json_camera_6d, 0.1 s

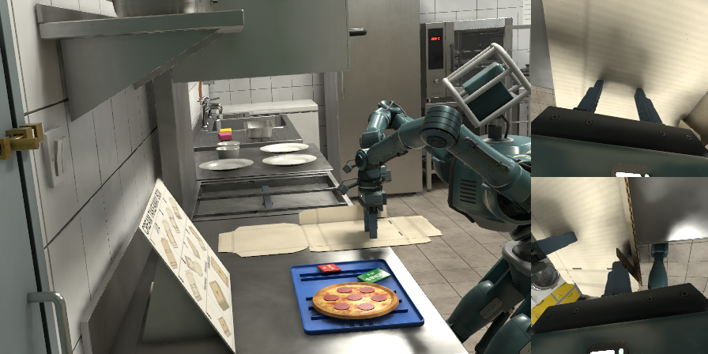R 349 94 1971, 9 98 -16, -3 16 99, 0. L 301 154 1838, 6 97 21, -6 -21 98, 56. Base. Camera 575, -7 -97 -21
{"right": {"position": [0.349, 0.094, 1.971], "rotation": [-0.996, 0.081, -0.042, -0.029, 0.158, 0.987], "gripper": 0.000}, "left": {"position": [0.301, 0.154, 1.838], "rotation": [-0.996, 0.073, -0.048, -0.062, -0.210, 0.976], "gripper": 0.056}, "base": [0.000, 0.000, 0.000]}

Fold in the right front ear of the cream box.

{"right": {"position": [0.358, 0.091, 1.969], "rotation": [-0.996, 0.079, -0.041, -0.029, 0.158, 0.987], "gripper": 0.000}, "left": {"position": [0.301, 0.161, 1.841], "rotation": [-0.996, 0.076, -0.047, -0.063, -0.218, 0.974], "gripper": 0.056}, "base": [0.000, 0.000, 0.000]}
